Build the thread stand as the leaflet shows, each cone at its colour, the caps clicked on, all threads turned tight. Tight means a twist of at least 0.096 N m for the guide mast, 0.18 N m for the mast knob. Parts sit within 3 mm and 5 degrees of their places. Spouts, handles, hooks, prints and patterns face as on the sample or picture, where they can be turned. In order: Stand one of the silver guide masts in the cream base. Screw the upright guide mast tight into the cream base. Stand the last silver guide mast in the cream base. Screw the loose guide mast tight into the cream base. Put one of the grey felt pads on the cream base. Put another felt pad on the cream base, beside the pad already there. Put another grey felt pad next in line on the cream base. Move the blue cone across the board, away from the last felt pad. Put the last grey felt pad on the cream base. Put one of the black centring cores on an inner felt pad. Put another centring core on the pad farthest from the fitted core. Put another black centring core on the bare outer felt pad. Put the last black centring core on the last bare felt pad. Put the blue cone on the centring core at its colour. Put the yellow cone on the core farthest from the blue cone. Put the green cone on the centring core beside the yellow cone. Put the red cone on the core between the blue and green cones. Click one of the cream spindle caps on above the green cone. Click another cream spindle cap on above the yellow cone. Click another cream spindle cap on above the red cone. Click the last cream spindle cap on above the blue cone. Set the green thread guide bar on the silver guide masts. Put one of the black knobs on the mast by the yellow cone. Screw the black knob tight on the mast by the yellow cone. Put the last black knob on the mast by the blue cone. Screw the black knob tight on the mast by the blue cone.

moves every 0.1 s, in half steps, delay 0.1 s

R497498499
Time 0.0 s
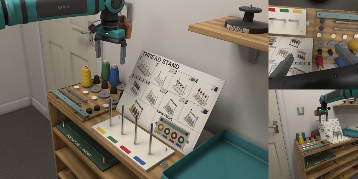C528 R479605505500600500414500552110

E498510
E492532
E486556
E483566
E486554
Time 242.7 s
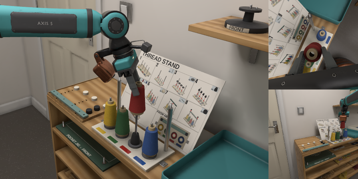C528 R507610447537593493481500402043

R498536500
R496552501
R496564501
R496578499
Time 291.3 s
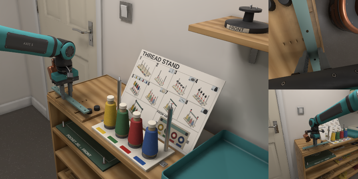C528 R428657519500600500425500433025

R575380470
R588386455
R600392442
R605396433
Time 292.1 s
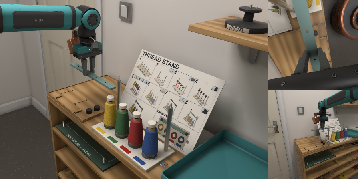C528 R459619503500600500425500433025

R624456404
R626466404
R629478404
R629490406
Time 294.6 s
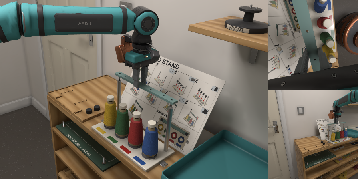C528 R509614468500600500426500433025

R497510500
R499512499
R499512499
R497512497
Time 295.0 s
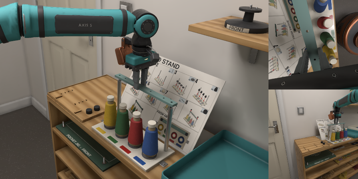C528 R509616468500600500426500433025

R496510499
R497510500
R497510500
R497510500
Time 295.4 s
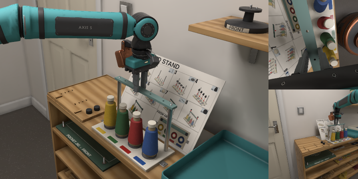C528 R509619468500600500426500433025

R499508499
R497496500
hold
hold
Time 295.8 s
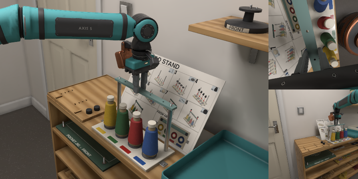C528 R509620468500600500426500433025

hold
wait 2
R499498499500500500510
R499498499500500500509
hold
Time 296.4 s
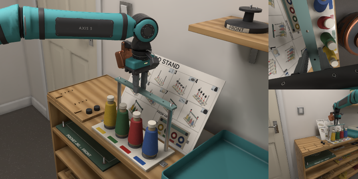C528 R509620468500600500426500433035

hold
R496494499
R494486500
R489476506
R477462517
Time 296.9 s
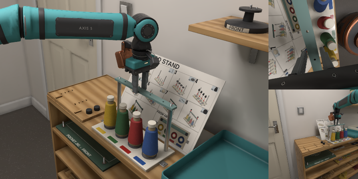C528 R509619468500600500426500433034

R459454533500498500500
R437450551500494500500
R418456566500486500503
R402468576500478500500
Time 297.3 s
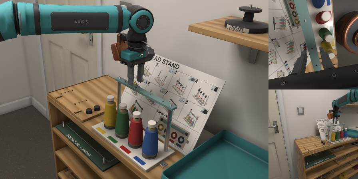C528 R503613473500600500427500432034

R397490581500466500500
R398518581500454500500
R404548578500442500500
R414578569503432500500
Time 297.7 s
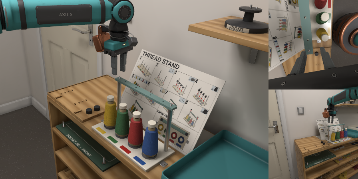C528 R486610487500600499440499420037

R424600560501426502500
R435614553501424502500
R441620550501428502500
R448622544502438502500
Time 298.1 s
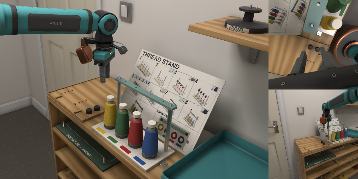C528 R473626498501600499479499402037

R457616536502450500500
R468604528500466500500
R477586520500480500500
R486562512
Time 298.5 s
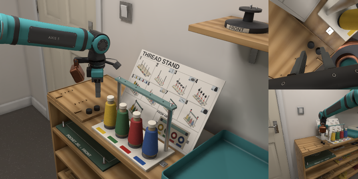C528 R465647505501600500512500401037

R491538505
R496516501
hold
hold
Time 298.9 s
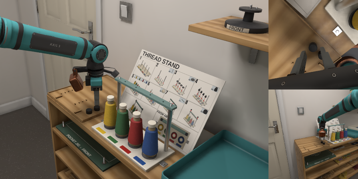C528 R464656507500600500516500401037

hold
hold
hold
R500498498
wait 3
R498502500
R498508500
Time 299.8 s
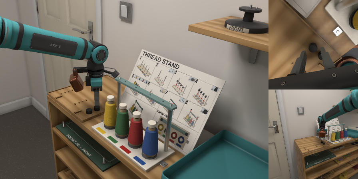C528 R464656507500600500516500401037

R498518500
R498528500
R498534500
R498534500
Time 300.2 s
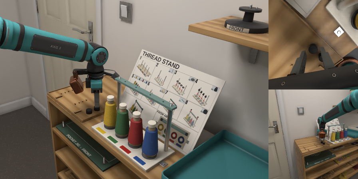C528 R464659507500600500516500401037

R498524500
R498514498
hold
hold
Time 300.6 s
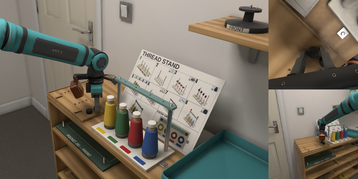C528 R464664507500600500516500401037

R498498500
hold
hold
R498498500500500500479
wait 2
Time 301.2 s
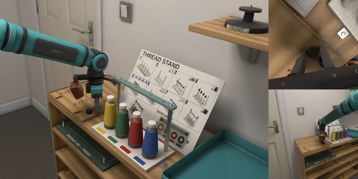C528 R464665507500600500516500401027

hold
R498492498
R498484498
R500464498
R505438497
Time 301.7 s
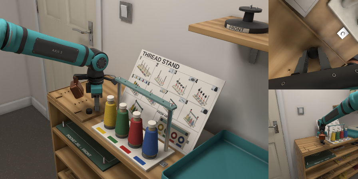C528 R464664507500600500516500401026

R509410491
R519386485
R525368480
R534360475
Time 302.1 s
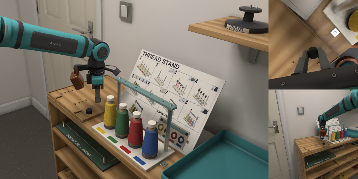C528 R466651506500600500516500401026

R539358470
R546360467
R553370462
R562386455
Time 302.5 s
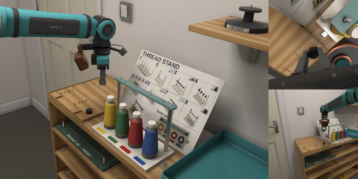C528 R472626501500600500516500401026

R566416452
R566452452
R557486460
R543506470
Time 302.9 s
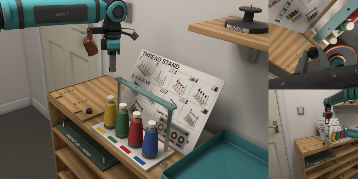C528 R483610493500600500516500401026

R525510482
R510508489
hold
hold
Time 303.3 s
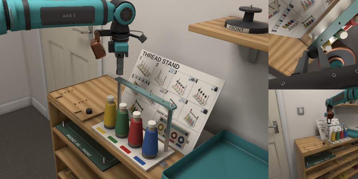C528 R490612489500600500516500401026

hold
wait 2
R496500499
R496504501
R496510501
